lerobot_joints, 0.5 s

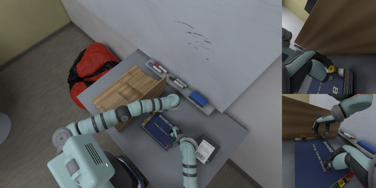R joints 57 44 -30 97 103 -79 37, 549 -77 813, -32 39 -87, 77 64 1, 0, tips 11 46 101, 18 40 105, 4 33 99. L joints 115 6 -131 23 -101 150 -73, 583 76 824, -4 3 -100, 76 -64 -5, 18, tips 13 -25 104, 20 -56 105, 5 -55 105. Torso joints 133. Base. Camera 307 -203 1872, 26 37 -89, 72 -69 -8
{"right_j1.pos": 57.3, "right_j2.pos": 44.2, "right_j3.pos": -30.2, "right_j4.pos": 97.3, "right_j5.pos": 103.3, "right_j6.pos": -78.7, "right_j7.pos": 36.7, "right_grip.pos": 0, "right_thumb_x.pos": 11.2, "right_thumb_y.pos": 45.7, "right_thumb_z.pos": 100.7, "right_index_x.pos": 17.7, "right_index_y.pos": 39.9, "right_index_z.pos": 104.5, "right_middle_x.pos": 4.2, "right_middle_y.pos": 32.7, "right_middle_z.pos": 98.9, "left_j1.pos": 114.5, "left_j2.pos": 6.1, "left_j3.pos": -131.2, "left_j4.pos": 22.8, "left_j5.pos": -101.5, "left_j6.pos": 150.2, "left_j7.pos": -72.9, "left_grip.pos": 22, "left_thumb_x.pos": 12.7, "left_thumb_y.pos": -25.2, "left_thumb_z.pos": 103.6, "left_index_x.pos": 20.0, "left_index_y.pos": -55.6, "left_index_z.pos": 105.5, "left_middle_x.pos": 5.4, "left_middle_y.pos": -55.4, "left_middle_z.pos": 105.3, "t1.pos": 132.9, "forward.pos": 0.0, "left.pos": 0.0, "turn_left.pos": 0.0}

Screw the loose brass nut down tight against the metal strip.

{"right_j1.pos": 57.2, "right_j2.pos": 44.1, "right_j3.pos": -30.3, "right_j4.pos": 97.2, "right_j5.pos": 103.2, "right_j6.pos": -78.7, "right_j7.pos": 36.5, "right_grip.pos": 1, "right_thumb_x.pos": 16.2, "right_thumb_y.pos": 65.5, "right_thumb_z.pos": 88.7, "right_index_x.pos": 15.7, "right_index_y.pos": 21.8, "right_index_z.pos": 94.5, "right_middle_x.pos": 4.7, "right_middle_y.pos": 32.0, "right_middle_z.pos": 99.6, "left_j1.pos": 123.8, "left_j2.pos": 18.0, "left_j3.pos": -119.5, "left_j4.pos": 61.6, "left_j5.pos": -108.2, "left_j6.pos": 118.9, "left_j7.pos": -67.2, "left_grip.pos": 4, "left_thumb_x.pos": 13.8, "left_thumb_y.pos": -36.8, "left_thumb_z.pos": 100.4, "left_index_x.pos": 18.9, "left_index_y.pos": -48.5, "left_index_z.pos": 104.0, "left_middle_x.pos": 5.4, "left_middle_y.pos": -48.9, "left_middle_z.pos": 103.1, "t1.pos": 130.2, "forward.pos": 0.1, "left.pos": 0.1, "turn_left.pos": 0.0}
